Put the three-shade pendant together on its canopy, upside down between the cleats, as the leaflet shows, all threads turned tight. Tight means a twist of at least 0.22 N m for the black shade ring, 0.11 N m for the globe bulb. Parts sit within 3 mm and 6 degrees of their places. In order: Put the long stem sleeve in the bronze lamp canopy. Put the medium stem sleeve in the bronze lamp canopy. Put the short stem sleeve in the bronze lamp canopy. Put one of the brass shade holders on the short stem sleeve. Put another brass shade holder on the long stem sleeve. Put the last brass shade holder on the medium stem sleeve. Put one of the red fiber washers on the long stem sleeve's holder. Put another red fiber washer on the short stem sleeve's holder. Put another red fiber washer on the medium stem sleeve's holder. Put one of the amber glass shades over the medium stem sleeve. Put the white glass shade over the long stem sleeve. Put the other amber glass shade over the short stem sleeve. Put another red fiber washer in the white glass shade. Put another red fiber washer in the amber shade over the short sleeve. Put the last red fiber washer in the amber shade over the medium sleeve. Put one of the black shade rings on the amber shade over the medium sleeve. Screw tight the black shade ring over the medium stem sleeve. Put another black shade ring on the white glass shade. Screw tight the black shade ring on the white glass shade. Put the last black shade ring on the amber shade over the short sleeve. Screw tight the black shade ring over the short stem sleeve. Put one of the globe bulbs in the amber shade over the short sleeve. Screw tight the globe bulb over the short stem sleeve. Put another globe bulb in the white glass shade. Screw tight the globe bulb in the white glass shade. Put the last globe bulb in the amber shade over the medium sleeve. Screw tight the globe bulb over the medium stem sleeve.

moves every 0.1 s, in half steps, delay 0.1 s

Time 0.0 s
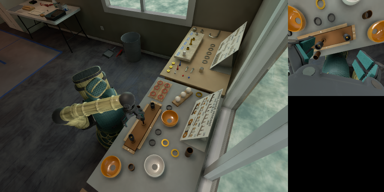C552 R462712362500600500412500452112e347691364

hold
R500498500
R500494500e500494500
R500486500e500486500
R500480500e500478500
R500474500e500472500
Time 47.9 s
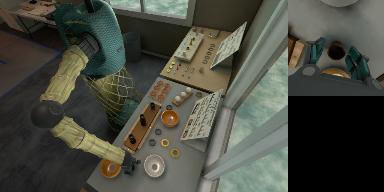C552 R448777303499600500476500403068e393614322

hold
hold
hold
hold
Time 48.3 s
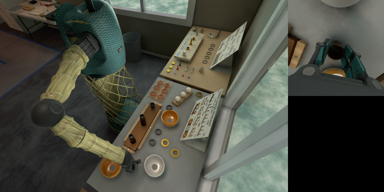C552 R448777304499600500476500403043e392614322

R500498500500500500490
hold
hold
hold
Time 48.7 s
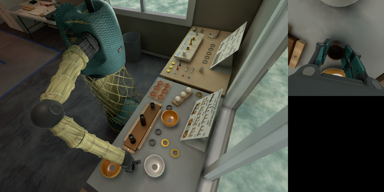C552 R448777303499600500476500403043e392614322

hold
hold
R507474507
R518448520
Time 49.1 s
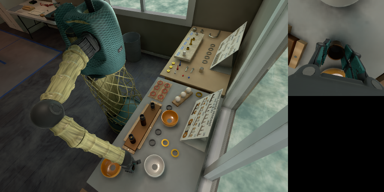C552 R448777303499600500476500403043e392614322

R540430544498500500500e509446509
R561426570
R575430590
R580438600e564446520
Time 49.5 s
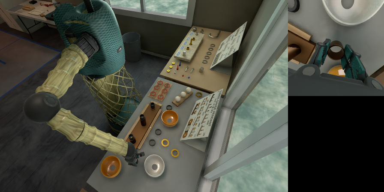C552 R458763314501600499476499403043e395603324

R578446608
R573450612
R569454613e569460529
R563458615e565464531
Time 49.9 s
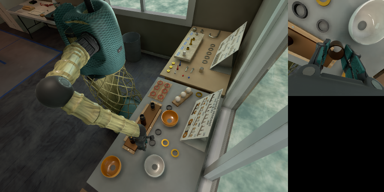C552 R474751336500600499476499403043e413590331

R555462614e569464535
R549466613502500498500e570462539
R544468619e574464546
R542466627e575466550
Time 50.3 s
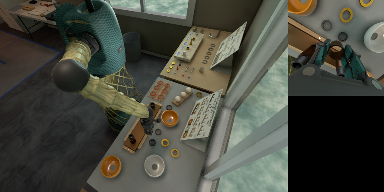C552 R486743361500600499476499403043e429581339

R537470632e577472552
R531478634e579478554
R523492631e581492554
R517506630e585506555
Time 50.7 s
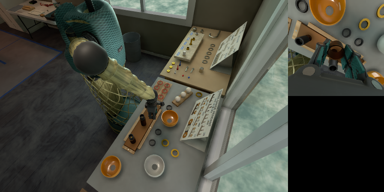C552 R494737389500600499476499403043e446575351

R512524620e584526547
R508538603e575544536
R503544567
R501540532
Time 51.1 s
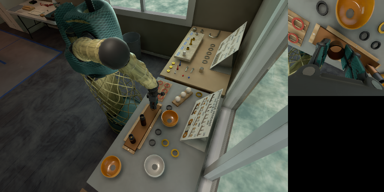C552 R496743413500600499476499403043e464579362

R499524510
hold
hold
hold
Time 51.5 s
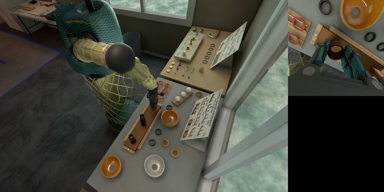C552 R496748415500600499476500403043e469585362

R492504521
R484508541
R481508544
R486506537
